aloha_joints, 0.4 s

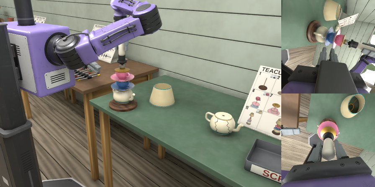R joints 119 43 80 107 -28 -116 -99, 449 -141 327, -1 0 -100, 34 -94 0, 42. L joints 69 62 92 119 123 33 -164, 434 30 185, 8 -91 -40, 4 -39 92, 14. Torso joints 696. Base. Camera -458 -942 594, 74 55 -40, 60 -80 0
[1.204, 1.074, 1.598, 2.079, 2.142, 0.573, -2.865, 0.15, 2.084, 0.759, 1.398, 1.871, -0.487, -2.019, -1.726, 0.45, 0.696, 0.000, 0.000, 0.000]

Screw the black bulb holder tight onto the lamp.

[1.202, 1.073, 1.598, 2.079, 2.142, 0.573, -2.867, 0.15, 1.860, 0.771, 1.652, 1.878, -0.495, -2.218, -2.625, 0.45, 0.697, 0.000, 0.000, 0.000]
